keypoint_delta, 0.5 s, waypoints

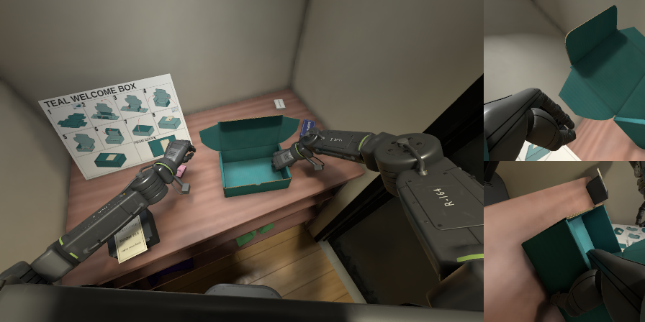R 148 670 447, 0 94 33, -95 10 -30, 3, tips 14 25 104, 17 41 103, 4 40 103, -10 38 101, -22 39 91. L -166 535 421, 19 78 60, -22 62 -75, 0, tips 13 -31 104, 18 -44 106, 3 -43 106, -11 -43 102, -23 -44 92. Base. Head 3 54. Camera 1505, 0 81 58, 100 0 0

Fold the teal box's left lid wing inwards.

R498510500495501498504500501t505543473i498482490m501491494r500498499l500500500 L483510588525493502530491499t501486495i500509496m501505498r500500500l500500500 B500500500
